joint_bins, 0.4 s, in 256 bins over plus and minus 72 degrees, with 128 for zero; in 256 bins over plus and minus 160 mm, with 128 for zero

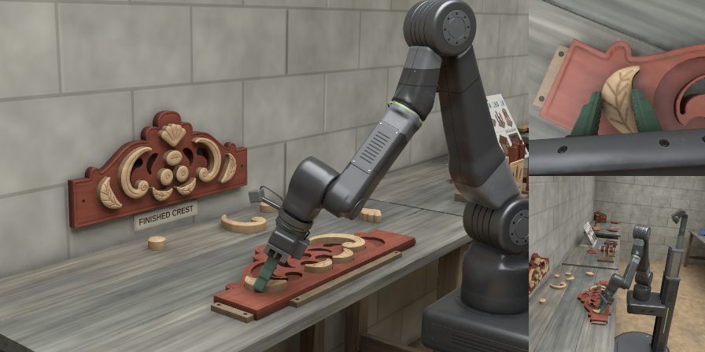R joints -64 33 107 -40 24 71, 372 398 41, 39 20 -90, 46 -89 0, 35. Torso joints 373. Base. Camera -462 1423 533, 62 -76 -21, -78 -63 1

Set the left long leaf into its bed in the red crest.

128 128 128 128 128 128 109 128 128 128 128
